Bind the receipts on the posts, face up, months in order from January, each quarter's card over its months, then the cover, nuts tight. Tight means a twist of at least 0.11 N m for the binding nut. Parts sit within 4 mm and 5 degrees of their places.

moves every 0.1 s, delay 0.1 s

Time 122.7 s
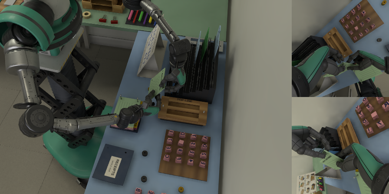C552 R513759456518507598576562481000t515537624i524551625m506552625r490542556l478541552e414705387 L524743456437577510424436513014t515468625i524438625m506439625r490459562l479461557e490681526

R485508496501501507500 L527484527499500492500r500500502l500500502
R479506494501502512500 L529489540498500489500r500500502
R477500493501502515500 L529493545498500488500r500500502e514493552
R477494489502502517500 L527495546498500488500e510493552
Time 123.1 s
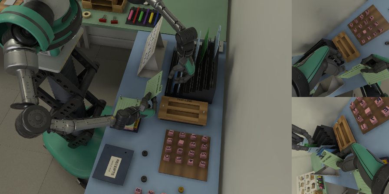C552 R507761453520508598568571480000t515537624i524551625m506552625r490542556l478541552e411699383 L535738467447584509417446514014t515468625i524438625m506439625r490459565l478461559e496678542

R478493487502501518500 L527496544498501488500e506494548
R477494487502501518500 L527496544498501488500e503497546
R478494487502502518500 L527496544498501488500r500501501e500497543
R477495488502502518500 L527496545497500488500e497497543
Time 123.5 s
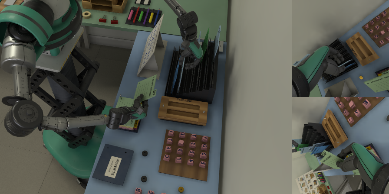C552 R498759448521510597548586481000t515537624i524551625m506552625r490542556l478541552e408689379 L548737486463592507409462516014t515468625i524438625m506439625r490459565l478461559e497677561

R477496489502502518500 L527496545497500488500
R475499489502501518500 L526496545498501488500
R475503488502501518500 L526496544498501488500
R475510488502501518500 L527496544498500488500
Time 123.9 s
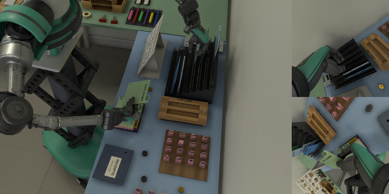C552 R488758444522512597524596483000t515537624i524551625m506552625r490542556l478541552e402684378 L559735504479598504404479518015t515468625i524438625m506439625r490460566l478461559e495676578

R476518489502502517500 L527497544498500488500
R480520491502502514500 L527499544498501488500e488500529
R485518494502501511500 L526502543498501489500e488500526
R492511496501500507500 L521506536498500490500
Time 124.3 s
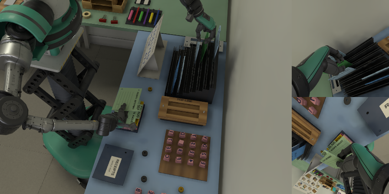C552 R479765440522514597501599486000t515537624i524551625m506552625r490542556l478541552e401684378 L571735522496600501402496520015t515468625i524438625m506439625r490460566l478461559e490677590

R496505498 L515509527498500493500
L509507515499500496500
L504503506500500498500
hold
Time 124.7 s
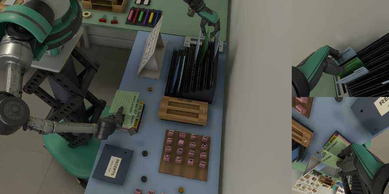C552 R477767439521514597497599486000t515537624i524551625m506552625r490542556l478541552e402685378 L578737532505600499402505520015t515468625i524438625m506439625r490460566l478461559e488678593

hold
L500500500
hold
R500502500500502501500 L500503500
R500506500500504504500 L500507499500500501500
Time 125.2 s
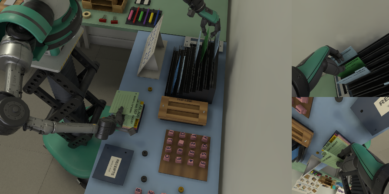C552 R477767439521514597497599486000t515537624i524551625m506552625r490542556l478541552e402685378 L578738532505600499402505520015t515468625i524438625m506439625r490460566l478461559e488679593

R500508499500505505500 L501511498500500502500
R500507499t502512496m500497498r500501499l500500499 L501513499
R500507500 L497513500t500493499i499505500m500505500
R500507501 L491514502
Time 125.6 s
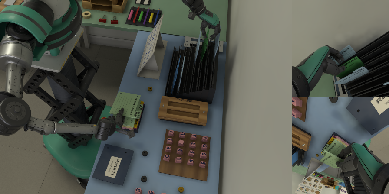C552 R478770438526515595492599486000t515538624i524551625m507553625r490542556l478541551e403686378 L578742531503600499402503520014t515468625i524438625m506439625r490460566l478461559e488681592

R500507501498500500500 L489512502i500505500m500506500
R500506501496500501500 L492508502t500496500i500505500m500506500
R500504501496500501500 L496503501i500505500m500506500
Lt500497501i500505500
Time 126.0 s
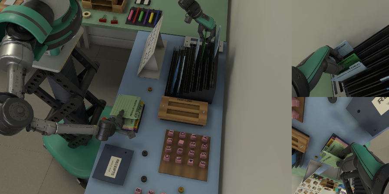C552 R478773439525519595491598483000t515538624i524551625m507553624r490543555l478541551e404686378 L574746532503600499402503520000t515461624i524445626m506446626r490460566l478461559e487682594

Lt500497498i500501499m500502498r500500499
Lt501491496i499502498m499503497r500500497l501500498
Lt501486494i498504497m499505496
R500500501498500501500t501506498i499497499m499498499 L500494500t501488495r500500497l501499497
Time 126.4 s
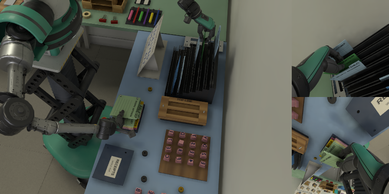C552 R478773439525520595491598482000t515538624i524551625m507553624r490543555l478541551e404686378 L574747532503600499402503520000t515460624i524447625m506447625r490460564l479461558e487682594

R500502502496500503500t500501500i500499500m500499500e506495500 L500484500t501489496r500500497
R500502502496500503500t500499500i500501500m500501500 L500469500m500505498r500500497l500500498
Rt500498500i500501500m500502500 L499455501r500500497l500500498
R498500496t500498500i500502500m500503500 L498446500e499480505
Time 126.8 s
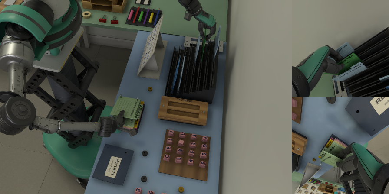C552 R478774439525525594488597478003t515536624i524553626m507554625r490543555l478541551e406685378 L574738532503600499402504520000t515460623i523447625m506447625r491460561l479460555e486678596

R496500488t500498500i500503500m500503500 L499442500r500500497l500499498e499478503
R495496480t500494500i500511500m500508500r500499504l500499503 L497444497501500501500e501480499
R495488477499500500500t500495500 L494446492501500503500e504480493
R500485483499500496500t500497500r500498507l501498506 L487465480501500506500r499499499l500499498
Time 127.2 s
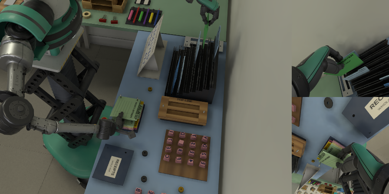C552 R476773434525525594487597478014t515532624i524560626m507561625r490542558l478541552e402684378 L573715531503600499402503520000t515460623i523447625m506447625r491460558l479459553e487670596

R512483495500498489500r500499504l501499503 L480486465502499510500
R519489506501496485500 L475508455503499513500
R523491509501496482500r500500502l500500502 L474513451503499514500r500499499
R522493509501497482500 L474514452503500514500e514498464
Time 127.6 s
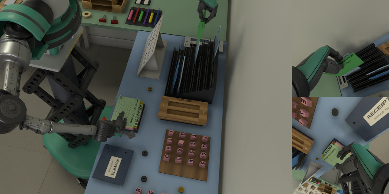C552 R481767432525521594503597477019t515530624i524564626m507563625r490541562l478539556e401683378 L564711517488599502402488519000t515460623i523447625m506447625r490459557l478458551e492668585

R522493509501497482500r500500502 L472514452502500514500e514498460
R521494509501497482500r500500502l501500502 L472515454502499514500r500498499e510501462
R522493509501497482500 L471518456502499514500
R522494509501497482500 L471523458503500513500
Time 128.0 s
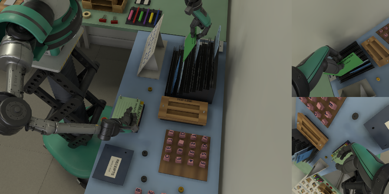C552 R490764436525514596529593479019t515530624i524565626m507563625r490540565l479539559e404687378 L552717497469595505407468517000t515460623i523447625m506447625r490458556l478458551e497668569

R523493510501497482500 L470527461503500512500
R523494509501497482500 L470531465502499512500
R522494510501497482500 L469535468501499511500
R522493510501497482500 L469537470501500511500
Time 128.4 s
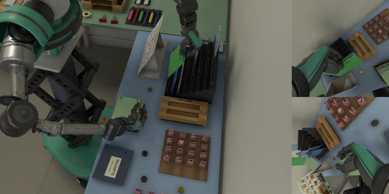C552 R500762440522507597553583482019t515530624i524565626m507563625r490540566l479539560e407694381 L539729482452587508414451515000t515460623i523447625m506447625r490457556l478458551e498675555

R522493509501497483500 L469537471502500511500e496517472
R520494508500497484500 L472534474502499510500e495515473
R516495507500498487500 L477528478501499508500
R510496505500499491500 L484519485501500505500
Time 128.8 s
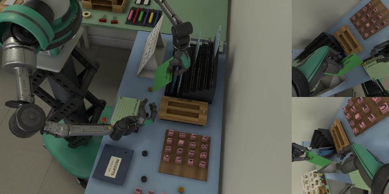C552 R508759443518502598572568486019t515530624i524565626m507563625r490540566l479539560e410702384 L526743470440579510422439513000t515460623i523447625m506447625r490457556l478458551e496682544

R505498503 L491509492
R502499501500500498500 L497502498500500500500
hold
hold
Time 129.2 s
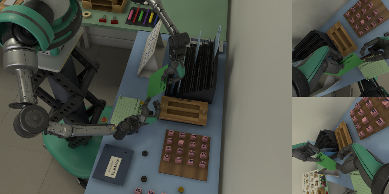C552 R511758444517501599576563486019t515530624i524565626m507563625r490540566l479539560e411703385 L523747467437577511424436513000t515460623i523447625m506447625r490457556l478458551e495683542

hold
R504498506501497503500
R507496513501495505500 Li500504499m499506497
R508496520501496505500
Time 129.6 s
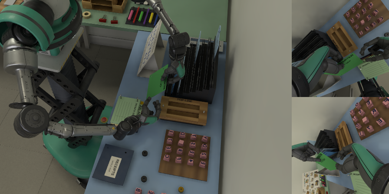C552 R512758446515500599575565489019t515530624i524565626m507563625r490540566l479539560e414703386 L523747467437577510424437513000t515460623i523447625m506447625r490457556l478458551e495683542

R505498523t500502500i500496499m500498500
R502499521t500504500i500493499m500496500
R501499517i500494500
R500499509t500504500i500496500m500496500
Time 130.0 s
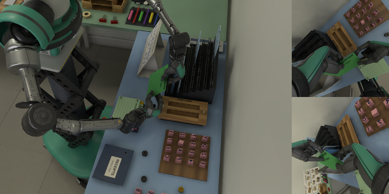C552 R513757454512500599573568491013t515532624i524559625m507561625r490540566l479539560e417703387 L523747468437577510424436513000t515460623i524446625m506447625r490457556l478458551e495683542

Rt500504500i500495500m500496500
R500500500i500495500m500496500
Rt500504500i500495500m500496500
Rt500504500i499496500m500496500
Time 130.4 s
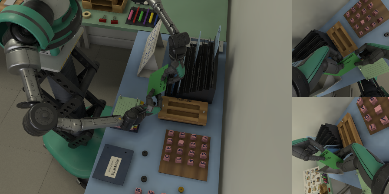C552 R514757456512500599573568491003t515537624i524554626m507556625r490540566l479539560e418704387 L523747467437577510424437513000t515460623i524446625m506447625r490457556l478458551e495683542

Rt500504500m500496500
Rt500502499i499498499m499500500
Rt501507497i499496498m499499498r500500499l500500499
Rt501511495i499494497m499497497r500500497l500500497 Lt501492497i499503498m500504498
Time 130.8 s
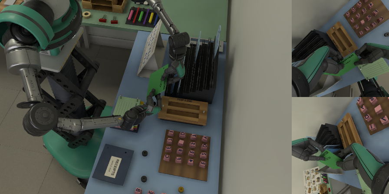C552 R514757456512500599573568491000t515538624i524552626m506553625r490540566l479539560e418704387 L523747467437577510424437513000t515460623i524446625m506447625r490457556l478458551e495683542

Rt501511496m500496498 Lt500497499i500501499m500501499
Ri498493498r500500497l501500497 Lt500501500i500499500m500499500
Rr500500497 Lt500501500i500499501m500499500
Rl501501498 Lt500502500i500498500m500498500
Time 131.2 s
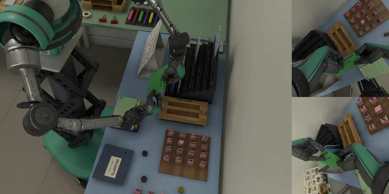C552 R514757456512500599573568491000t515539623i524552626m506553624r490540562l479539556e418704387 L523747467437577510424436513000t515461624i524445625m506446625r490457556l478458551e495683542

Rr500500497l500500498 Lt500502500i500497500m500498500
Lt500505500i500494500m500493500r500501501l500501501
Rr500501497l500500498 Lt500505500r500501502l501503503
Lt500505500i500496500r500502506l500502505
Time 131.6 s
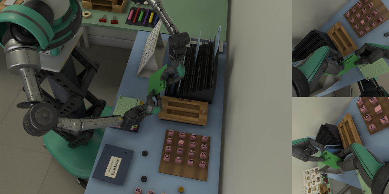C552 R514757456512500599573568491000t515539624i523551626m506553624r490540559l479539554e418704387 L523747467437577510424436513009t515465624i524441625m506441625r490458556l478459551e495683542

Lt500502500r500501504
Rr500501498l500501499 L501498500m500499500l500500502
L508490499r500502503l501500502
R498500500 L516481500r500502503
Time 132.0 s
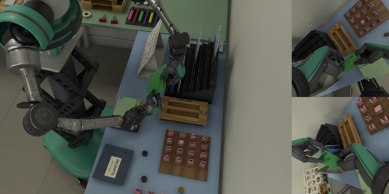C552 R514757456512500599573568491000t515539624i523551626m506553624r490542557l479540552e418704387 L523746467437577510424436513015t515468624i524438625m506438625r490459561l478461556e495682541

R491505498499501503500r499501499l500501499 L526479512499500496500r500501503
R482509495499501508500 L533482526499500492500l500500502
R475508492499502513500 L536486538498500489500r500499501
R472503490499503517500 L535488541498501488500r500499501l500500502e505489538
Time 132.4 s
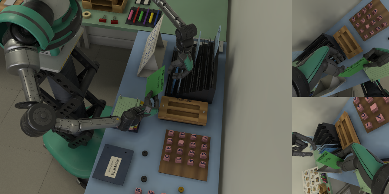C552 R509760454513502599568573489000t515539624i523551626m506553624r490543556l478542551e415700385 L535739474443582510419442513015t515468624i524438625m506438625r490461565l479461558e497679547

R472499487499504519500 L534490543498501488500r500499501e503490539
R473498486499503519500 L534490542498501488500e501492537
R473497485499503519500 L534491541498500488500e499495535
R473497486499503520500 L535491541498500488500e497496533
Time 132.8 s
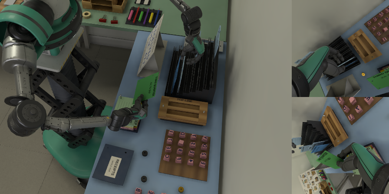C552 R498760449518507598546588485000t515539624i523551626m506553624r490543556l478542551e409689380 L550735491458590507411457516015t515468624i524438625m506438625r490460566l479461560e497675562

R474498486499503520500 L535490542498501488500e495496532
R474500486499503520500 L534491542498501488500e495497529
R473505486499503520500 L534491542498501488500
R473511487498503519500 L534491542498500488500
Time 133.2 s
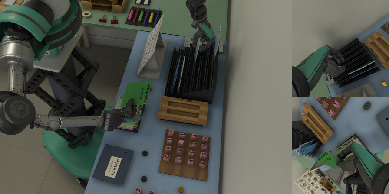C552 R487760443521513597519597482000t515539624i523551626m506553624r490543556l478542551e404683378 L565732508474596505405474518015t515468624i524438625m506438625r490460566l479461560e496674574

R477516489499502516500 L535491542497500488500
R482516491499501512500 L535492541497500488500
R489512494500501508500 L534494542498501488500
R495505498 L533495541498501488500e493500516
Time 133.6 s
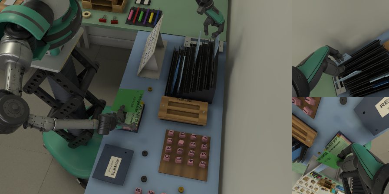C552 R478766439521519596498598481000t515539624i523551626m506553624r490543556l478542551e402682378 L580728525491600501402491519015t515468624i524438625m506438625r490460566l479461560e493675583

R499501500500500501500 L528500535498500489500
R500500500 L522505526499500492500
L512506515500500495500
L505503505
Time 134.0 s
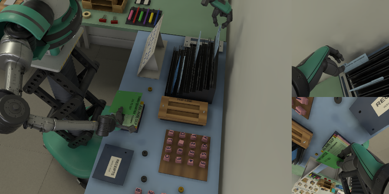C552 R477767439521519596496598481000t515539624i523551626m506553624r490543556l478542551e403682378 L592729539503600499402504520015t515468624i524438625m506438625r490460566l479461560e492676586

hold
L500500500
hold
hold
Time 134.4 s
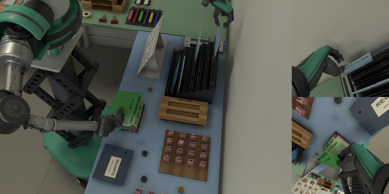C552 R477767439521519596496598481000t515539624i523551626m506553624r490543556l478542551e403682378 L592729539505600500402505520015t515468624i524438625m506438625r490460566l479461560e492677586

R501503499500501504500 L500505500500500501500
R502507497501503507500 L500510500
R502508498501503506500 L500513500500500501500
R500507499 L500512500t500499500i500502500m500502500
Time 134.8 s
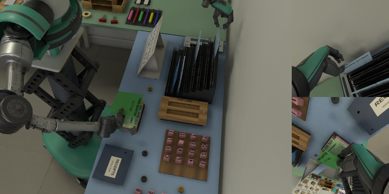C552 R478769438523520595489598482000t515539624i523551626m506553624r490543556l478542551e405683378 L592733539504600500402504520015t515468624i524438625m506438625r490460566l479461560e492678585

R499507500t500510497i499494497m500498499 L497513500t500497500i500504500m500504500
R500507500 L495514501i500504500m500504500
R500506501498500500500 L495511502t500497500i500504500m500504500
R500505501496500500500 L498506501t500497500i500504500m500504500
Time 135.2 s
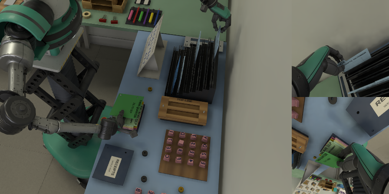C552 R478772438523521595488598481000t514540624i524551625m506554624r490543556l478542551e406684378 L591738539504600500402504520007t515465624i524442625m506443625r490460566l479461560e491680586

R500503501 Li500504500m500504500
Lt500497500i500505500m500504500
Lt500497500i500505500m500505500
L499499500t500499500i499501500m500500499
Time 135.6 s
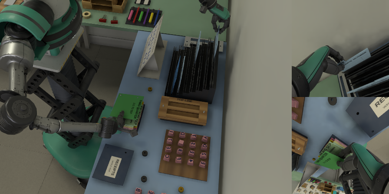C552 R478773438523523595488597479000t514540624i524551625m506554625r490543556l478542551e407684378 L591739539504600500402504520001t515464624i525447626m506447626r490460566l479461560e491680586

Lt501493497i498502498m500502498r500500499l500500498
Lt501488495i498503497m500503497r500500497l501500497
R500499500 Li499505498m500505498
R500494500501500500500 Lt501490497r500500497l501499497
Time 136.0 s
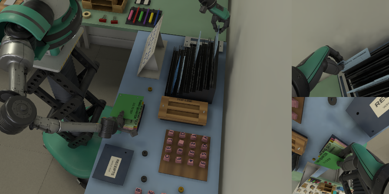C552 R478773438523523595488597479000t514540624i524551625m506554625r490543556l478542551e407684378 L591739539504600500402504520000t515461623i523446625m506447624r490460563l479461557e491680586

R500489500502500500500t501509497m500496499 Lr500500497
R500486500502500500500 Ll500500498
R499486500502500500500 Lt501489497r500500497l500500498
R500490499
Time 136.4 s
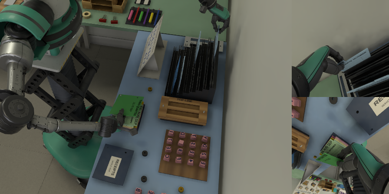C552 R478768439523521595488598482000t514539624i524551625m507554625r490543556l478542551e404683378 L591739540504600499402504520000t515462624i524447625m507447625r491460560l479460554e491680586

Lr500499497l500499498
R500498498t502510496m499495497
R500499498
Lm499506497r499499499l500499499
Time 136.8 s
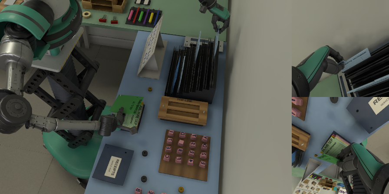C552 R478767439523520595488598482000t514539624i524551625m506554625r490543556l478542551e404682378 L591739540504600499402504520000t515461624i524447625m507447625r491459557l479459552e491680586

hold
R500498498
R500491498 Lr500499499l500500499
R500486498502500500500
R501494497507500502500
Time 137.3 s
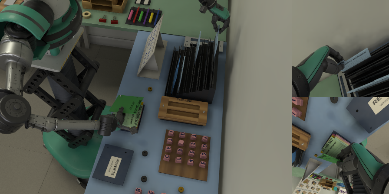C552 R478765439523520595488598482000t514539624i524550625m506554625r490543556l478542551e402681377 L591739540504600499402504520000t515461624i524447625m506447625r490458556l478458551e491680586

R500508498512500503500
R501514499513500503500
R501514499511500503500
R501508500507500502500
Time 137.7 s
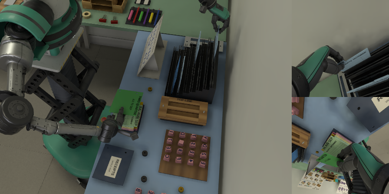C552 R478767438522506597484599497000t514539623i524550625m506554624r490543556l478542551e407686379 L591739539504600500402504520000t515462624i524447625m506447625r490458556l478459551e491680586

R499504500504501501500
R499501500
R499501500500500500500
hold
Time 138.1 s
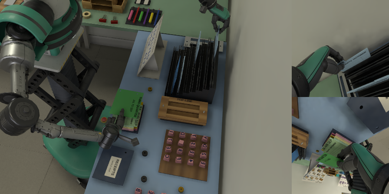C552 R478769438523502597483599502000t514539623i524550625m506554624r490543556l478542551e407688379 L591738539504600500402504520000t515462624i524447625m506447625r490458556l478459551e491680586

hold
R500499498495499500500
R500499497490498500500
R500499497490498500500t503510497
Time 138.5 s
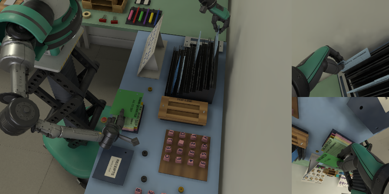C552 R478769437522506597483599498000t514539623i524550625m506554624r490543556l478542551e407686379 L591739539504600500402504520000t515462624i524447625m506447625r490458556l478459551e491680586

R500500498492499500500e503492499
R500501499
R500503500498500500500
R499507501
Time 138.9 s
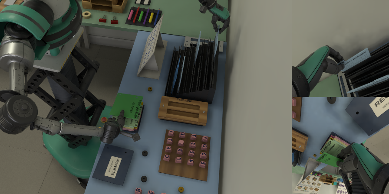C552 R478769436520515597483598488000t514539624i524550625m506554624r490543556l478542551e408684378 L591739540504600500402504520000t515462624i524447625m506447625r490458556l478459551e491680586

R500508500
R500507500498500501500
R500505500496500501500
R500503501
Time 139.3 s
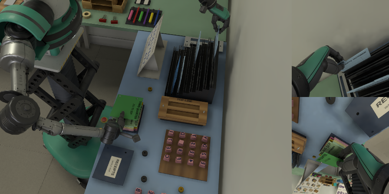C552 R478773436520518596482597486000t514539624i524550625m506554624r490543556l478542551e409685379 L591739539504600500402504520000t515462624i524447625m506447625r490458556l478459551e491680586

hold
hold
R500499500
Rt502508498i498496499m500497499 L500498500t501489496m500505498r500499500
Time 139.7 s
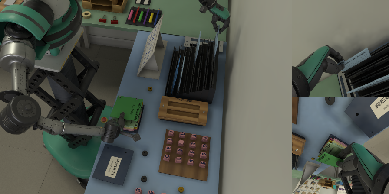C552 R478773437520519596482597484000t514539624i524550625m506554624r490543556l478542551e409685379 L591739539504600500402504520000t515462624i524447625m506447625r490458556l478459551e491680586

R500499501497500500500t501503499i499499499m500499499 L500489500
R500499502494500501500t500499500i500500499m500501500 L500478500
R499499502495500501500t500499500i501501500m500501500 L499462500
R499499500497500500500t500498500i500502500m500502500 L497452500e500480504
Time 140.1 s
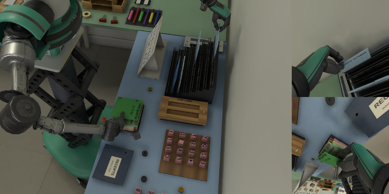C552 R478773437520524595481596479000t514538624i524552625m506555625r490543556l478542551e410683379 L591733539504600499402504520000t515461624i524447625m507447625r490457556l478459551e491677587

R497500492t500498500i500502500m500503500 L494446497500500502500e500477502
R497498483t500494500i500507500m500506500r500499502l500499501 L489451490500500504500e501479498
R496491477t501494500i500510500m500507500r501497503 L478469478501500508500e501485495
R499482479501499497500t501495500r500499506l501498505 L467486467502499511500e503489492
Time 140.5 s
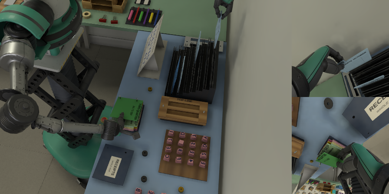C552 R477773433520526594481596478010t514534624i524557625m506560625r490542557l478541551e407682378 L587713537500600499402500519000t515461624i524447625m507447625r490457556l478459551e491669587

R507483490501498491500r500499504l501499504 L461497461503499513500e505493488
R515489503501497485500m500501501l501498504 L461500461503500513500e506495485
R521492510501497482500r500501504l500500504 L461500461502500513500e506496484
R522493511501498481500r500501504 L461501461502499514500e505494482
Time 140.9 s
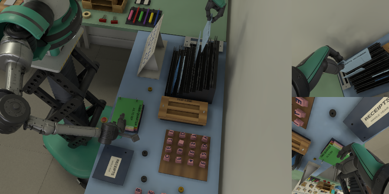C552 R481767430521522595496598479018t515530624i524563625m506564625r490540562l479539556e404682378 L571711522484599503403483519000t515461624i524447625m507447625r490457556l478459551e493667582

R521495511501498481500l501500502 L461505461503499514500
R521494510501498481500r500499501l501500501 L461506461503500514500
R521495510501497481500r500499501 L462514462502500513500
R521494511501497481500 L464522464502500512500
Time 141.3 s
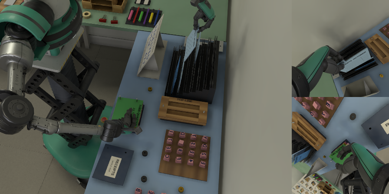C552 R490764434522515596523595480018t515530624i524563625m506564626r490541565l479539559e406685378 L554713506465594506408465517000t515461624i524447625m507447625r490457556l478459551e496666573

R521494511501498481500 L467530468502499511500
R522494510501498481500 L470535471502499511500
R522495510501498481500 L472539472501499510500e503515479
R522495511501498482500 L472540472501500509500e502515478
